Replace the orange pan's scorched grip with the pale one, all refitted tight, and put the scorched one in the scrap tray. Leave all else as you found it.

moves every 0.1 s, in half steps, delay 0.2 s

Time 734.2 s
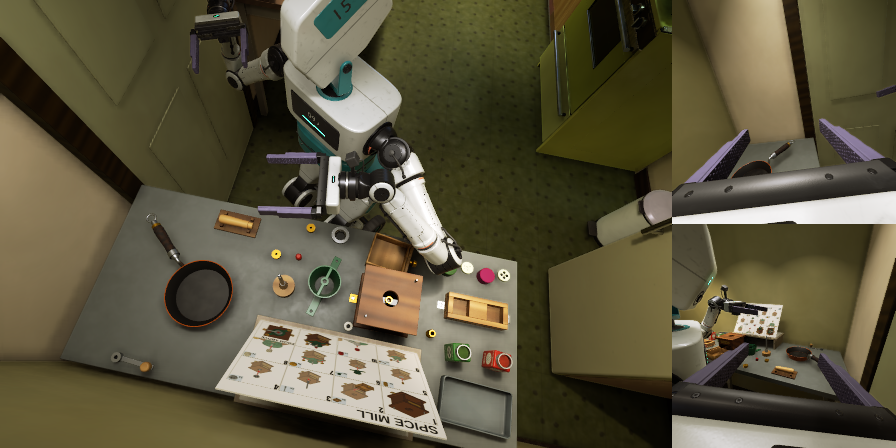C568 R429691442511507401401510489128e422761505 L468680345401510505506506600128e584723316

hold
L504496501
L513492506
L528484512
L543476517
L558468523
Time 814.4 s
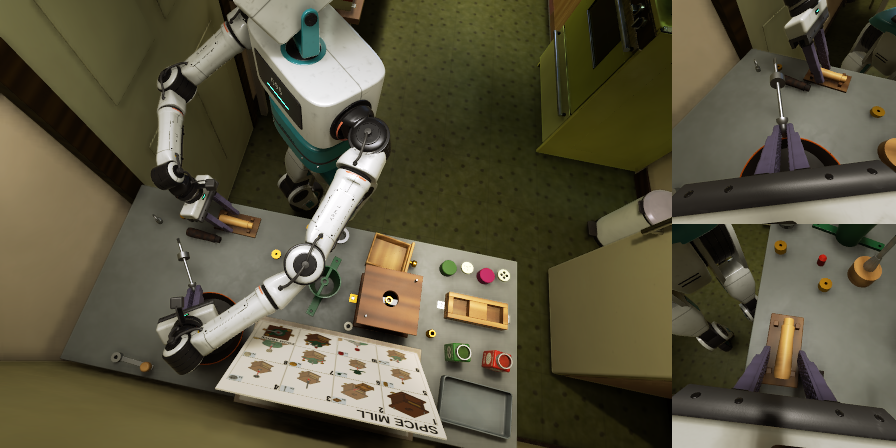C568 R432759353541590490477500403050e397700434 L417742296476574562593500537011e492684299

R500500502500500500472
hold
R500500500
hold
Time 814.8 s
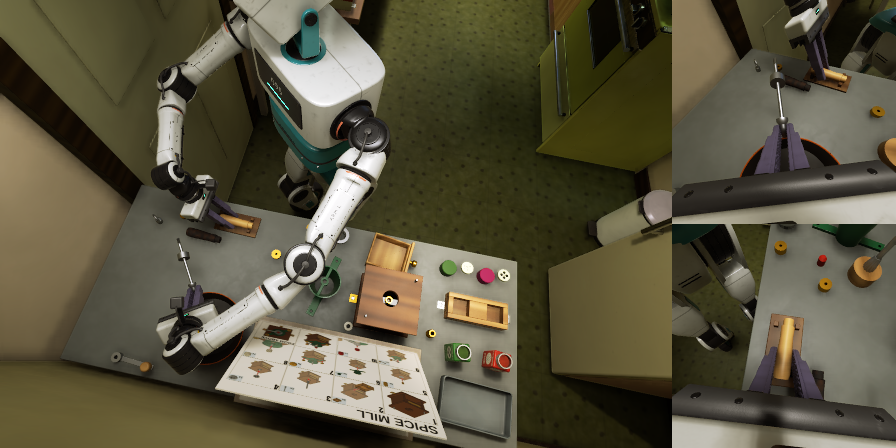C568 R432759353541590490477500403027e397700434 L417742296476574562593500537011e492684299

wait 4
R500488502
R500472502
R500448500
R496430499498502502500
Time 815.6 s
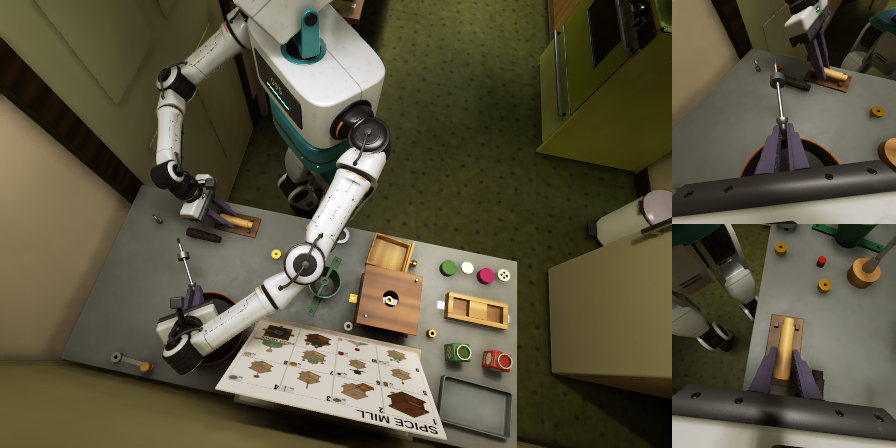C568 R432758353541590490477500403027e397700435 L417742296476574562593500537011e492684299

R475428498496514515500
R455438497492528526500
R442454495487536532500
R436466494483540535500
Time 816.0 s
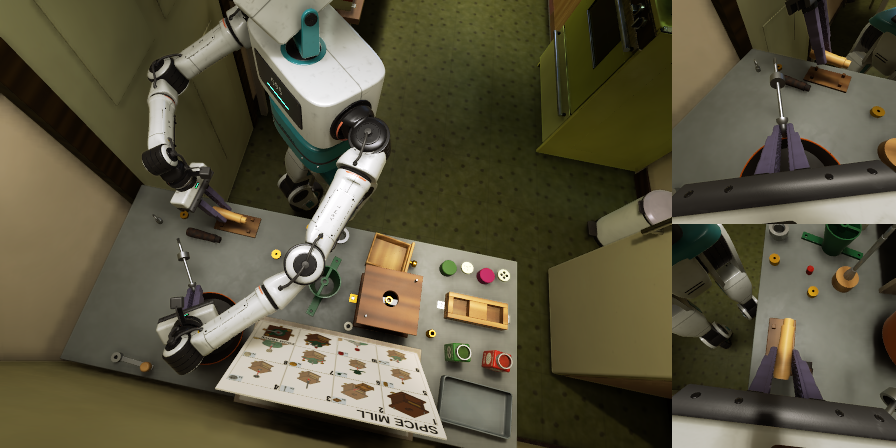C568 R428743353533593485470496405027e393694435 L417742296476574562593500537011e492684299

R432470495481542535500e484486529
R432470493479542534500
R432470495477540534500
R433468497475540532500
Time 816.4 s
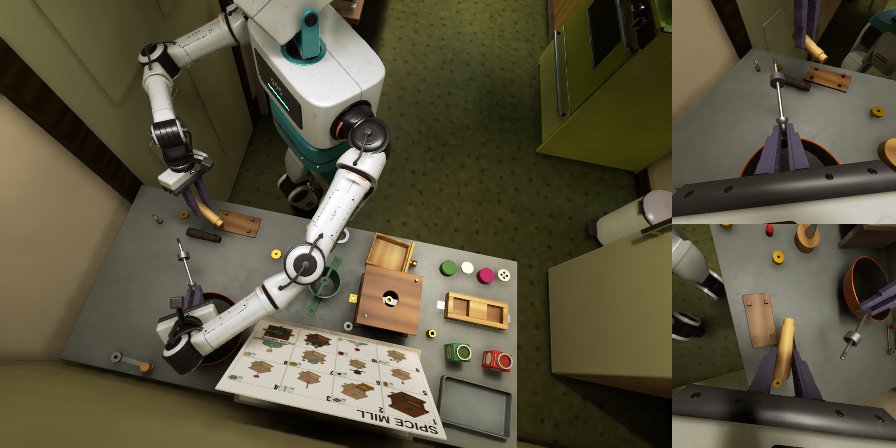C568 R414736352501594467447473420027e389688442 L417742296476574562593500537011e492684299

R435466496471540531500
R438468494470536529500
R461478482477526522500
R481490473486516514500
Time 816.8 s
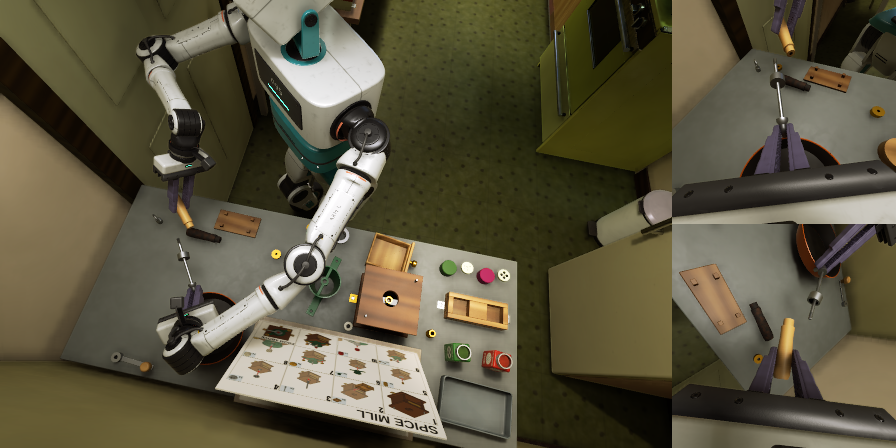C568 R399728350467582454436444447027e387687447 L417742296476574562593500537011e492684299

R497498472493508507500
R506504477
R506504487
hold
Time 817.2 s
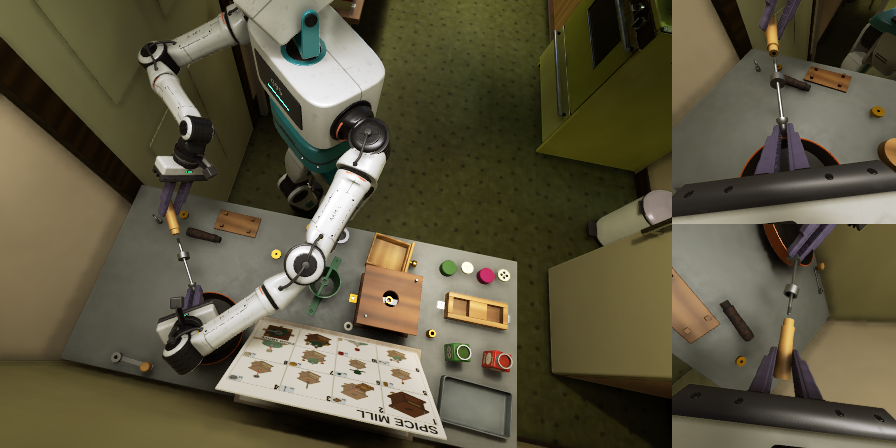C568 R396727345454574451437434460027e388688443 L417742296476574562593500537011e492684299

hold
R502502500
R502504498498498498500
R503504495
R503502493
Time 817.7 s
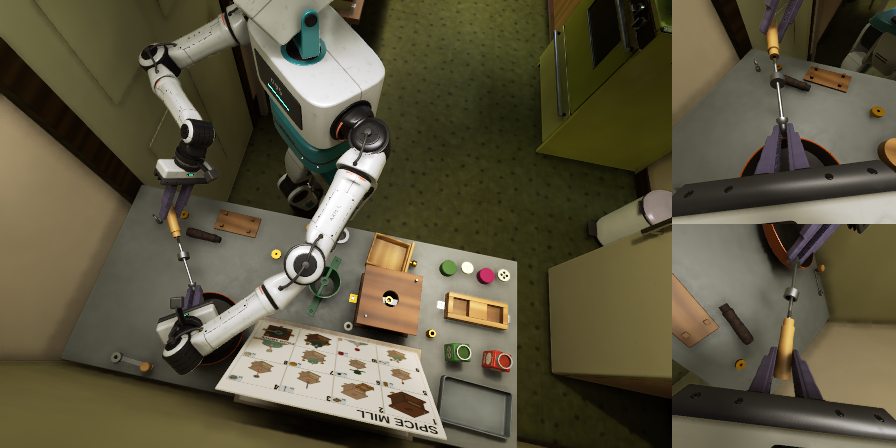C568 R396727344455574450437434459027e389688441 L417742296476574562593500537011e492684299

R505502491
R505500491
R503500495
hold
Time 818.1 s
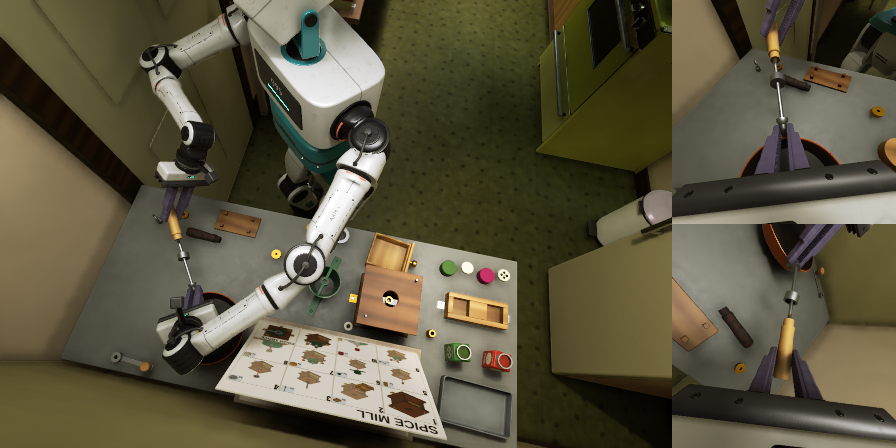C568 R397728342455574450437434460027e389689441 L417742296476574562593500537011e492684299

R500500500
hold
R502500498
R504502489
R509504478
R513508468
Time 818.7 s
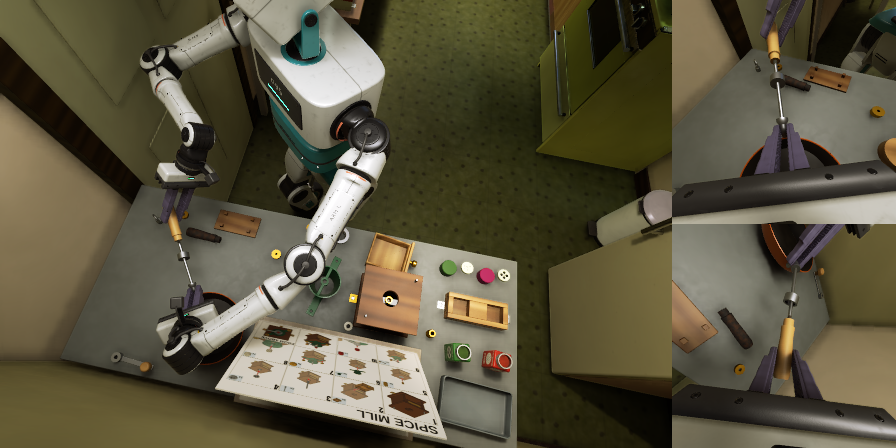C568 R397728341455574450437434460027e390689440 L417742296476574562593500537011e492684299

R516508463
R515508465
R513506469
R510504476
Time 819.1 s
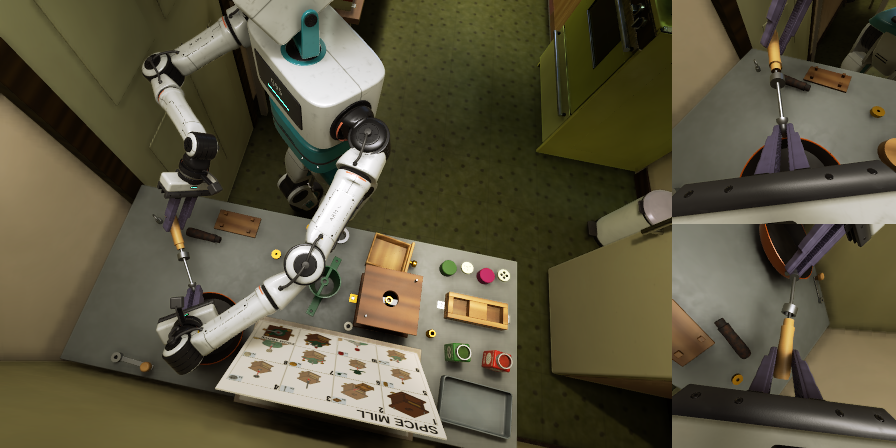C568 R400730335456574450436434459027e392689433 L417742296476574562593500537011e492684299

R509504480
R504502489
hold
hold
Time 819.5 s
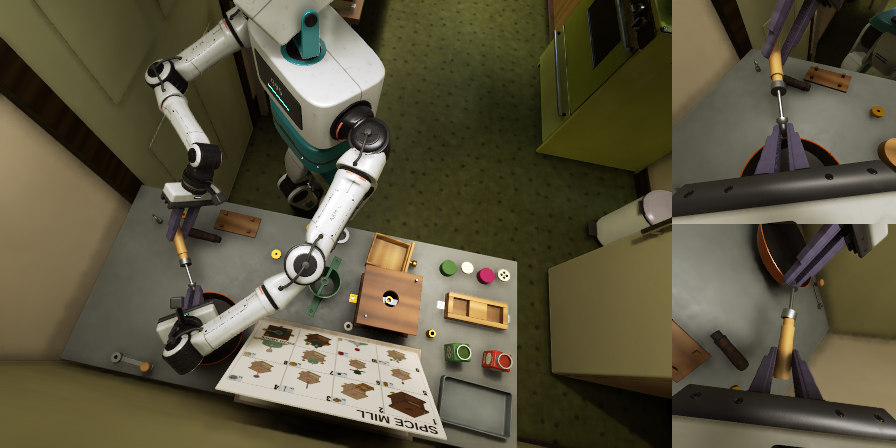C568 R402731329455574450437434459027e395690428 L417742296476574562593500537011e492684299

R505502491
R509504480502500500500
R513508469504500501500
R514508463
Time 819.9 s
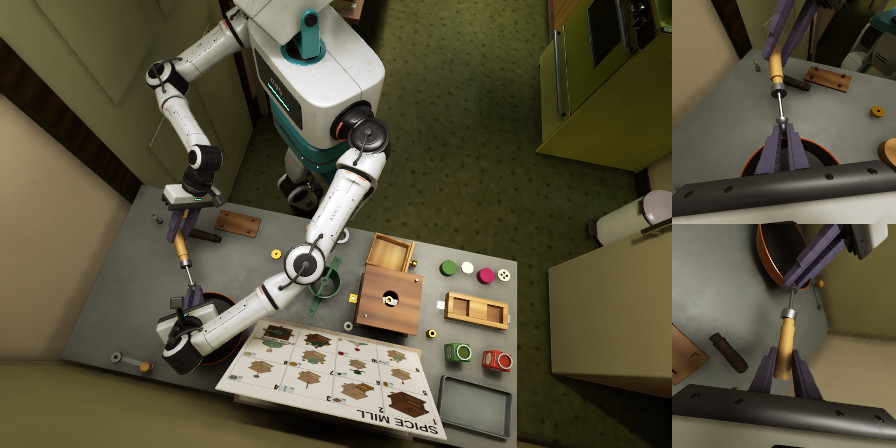C568 R402731328456574449436434460027e396690427 L417742296476574562593500537011e492684299

R515508465502498502500
R513508469502498502500
R512508476
R511506480
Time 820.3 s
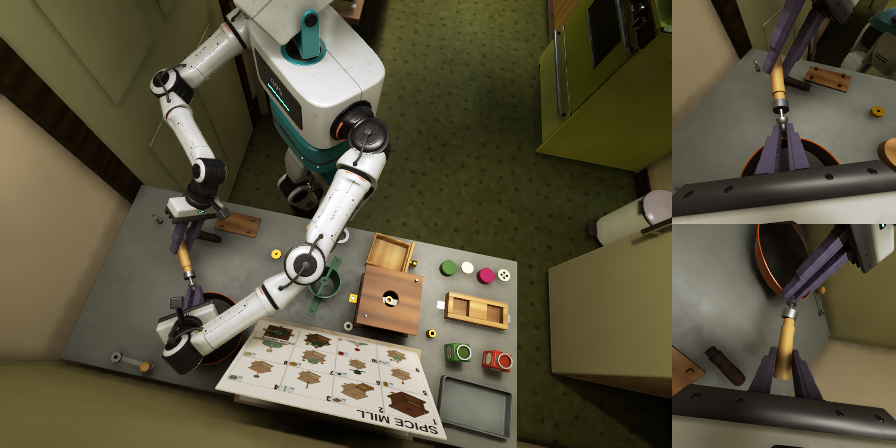C568 R405733320455575451437435458027e401689420 L417742296476574562593500537011e492684299

R509504482498500498500
R507504483495500497500
R504502489
hold
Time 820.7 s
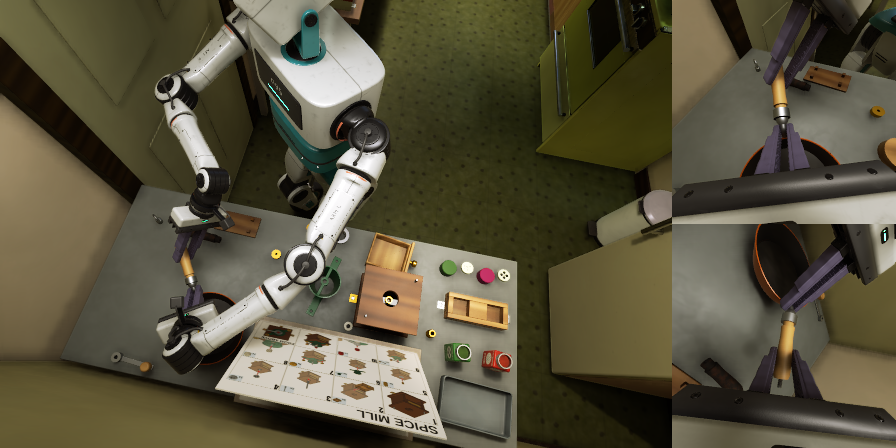C568 R407735315455575451437434458027e404689415 L417742296476574562593500537011e493684299

R502498500498498500500
hold
hold
hold
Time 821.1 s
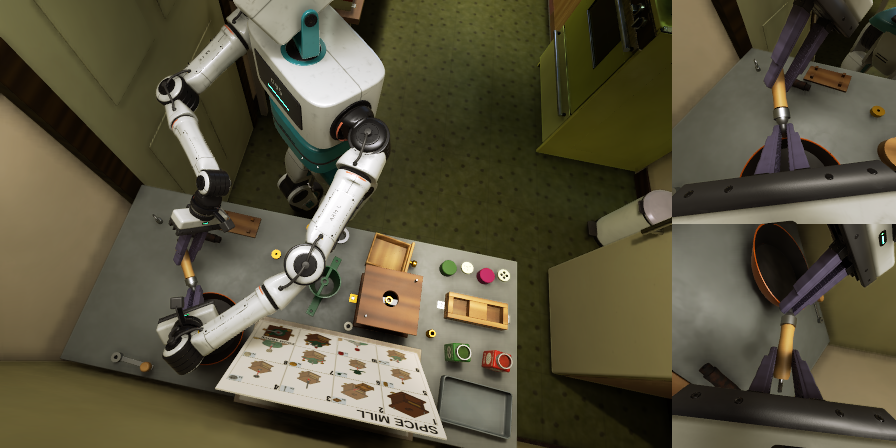C568 R408735314455574450437434459027e404690415 L417742296476574562593500537011e493684299

R500500502500500500521
hold
hold
hold
hold
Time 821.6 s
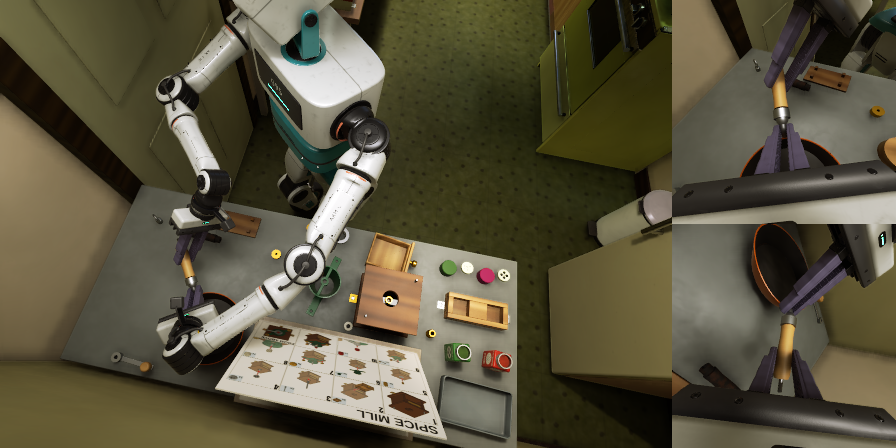C568 R408735314455574450437434459027e404690415 L417742296476574562593500537011e493684299

hold
hold
R500498500
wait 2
R502492510
R504482522
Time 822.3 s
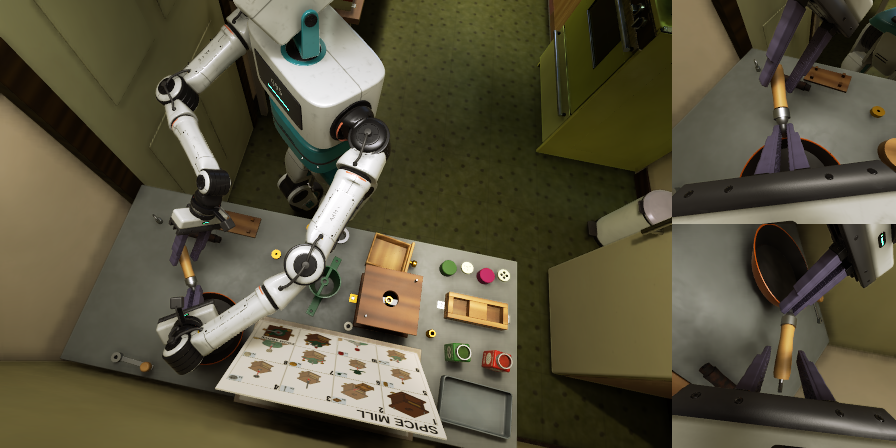C568 R408735314455574450437434459048e404690415 L417742296476574562593500537011e493684299

R508468539
R511458555500502498496
R499468571506506487500
R487490583514512475500
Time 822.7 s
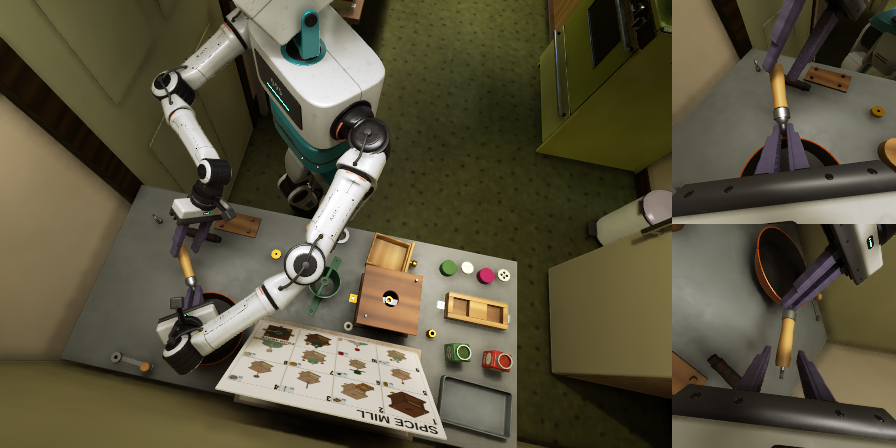C568 R409731319456574450437434459048e402689418 L417742296476574562593500537011e493684299

R471522584521520466500e478514542
R460548577528526459500
R454558576531528456500
R456556576532528458500
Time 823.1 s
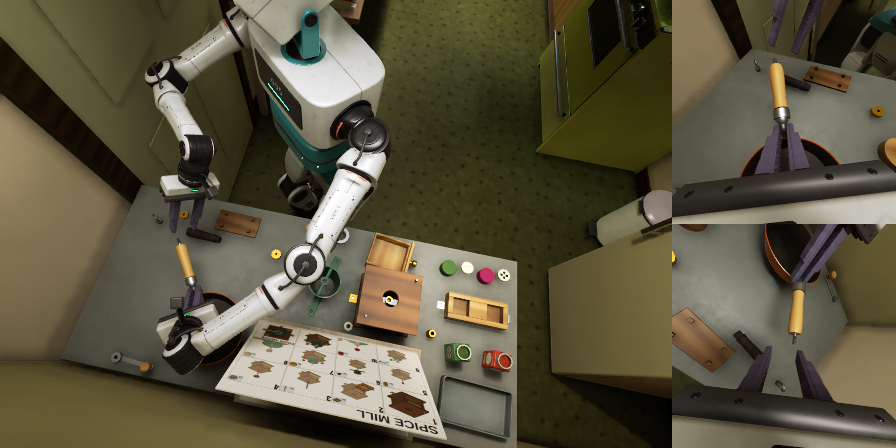C568 R405730338467587463421453461044e395689427 L417742296476574562593500537011e492684299

R457554574532530462500
R461552569533528466500
R472554549524520476500
R484556529512512488500
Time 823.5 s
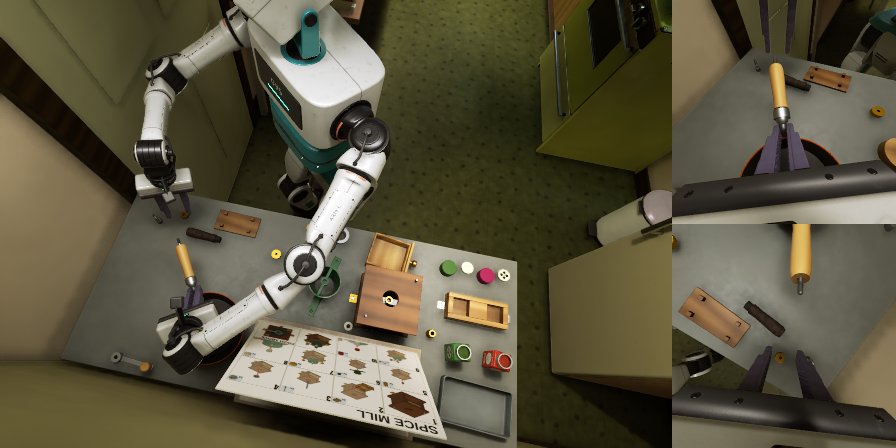C568 R395743354491599490404489474044e393692433 L417742296476574562593500537011e492684299

R494546513506504497500
R496530503
R500514500
hold
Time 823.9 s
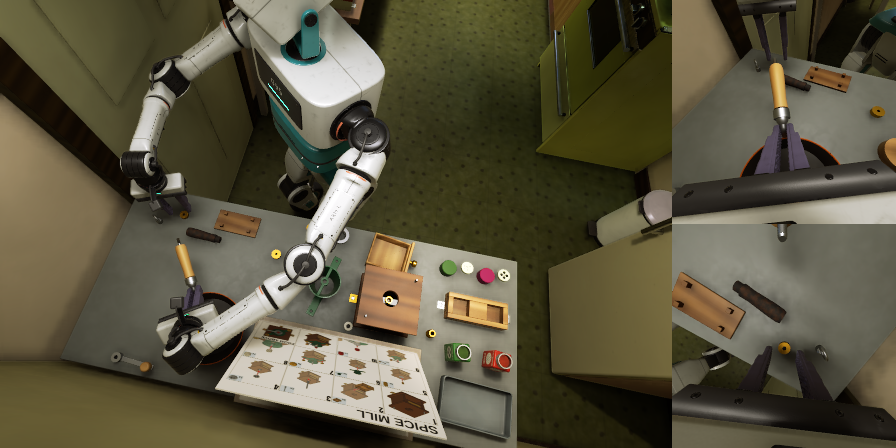C568 R392753359500600500402500480044e394695434 L417742296476574562593500537011e492684299

R500500500
hold
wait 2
R500506500500502498500
R500514500
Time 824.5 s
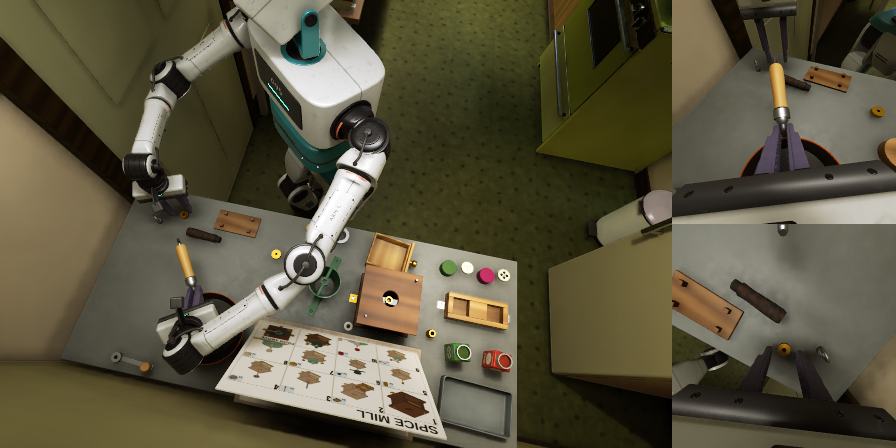C568 R392755359500600500402500480044e394695434 L417742296476574562593500537011e492684299

R500524500
R500530500
R502526500
R502518500
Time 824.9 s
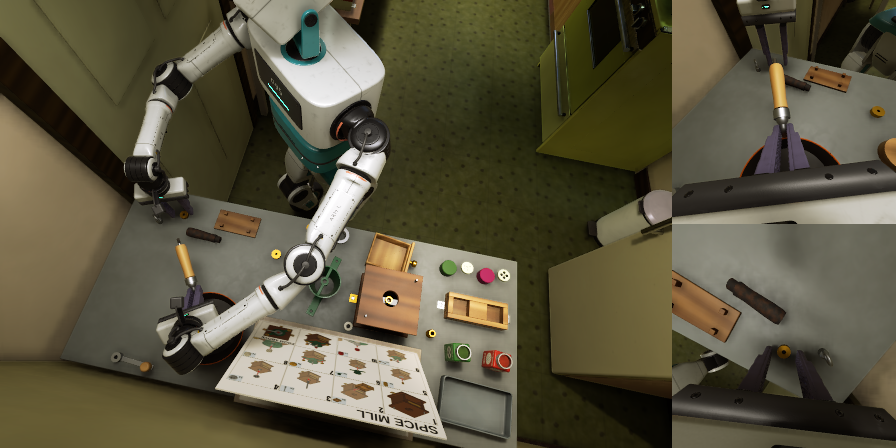C568 R392759359500600500402500481044e395697434 L417742296476574562593500537011e492684299

hold
hold
R498500500
hold
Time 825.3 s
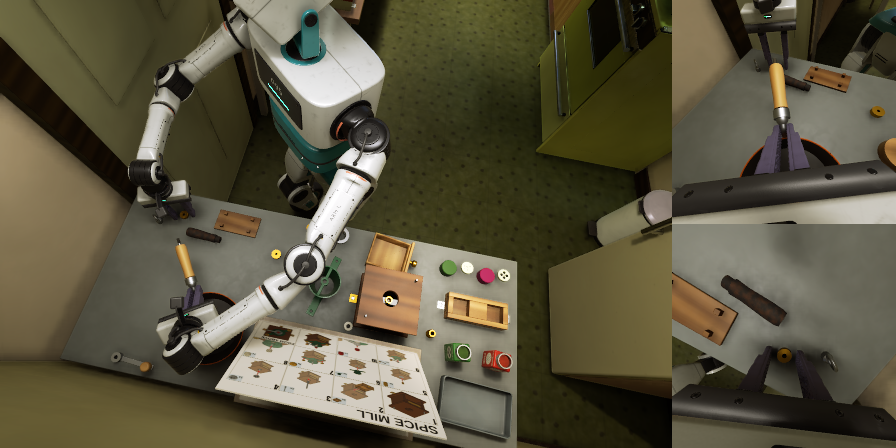C568 R392762359500600500402501481044e396698434 L417742296476574562593500537011e492684299

R500500500500500500460
R500500500500500500460
R500500502500500500460
hold
R502498500500500500460
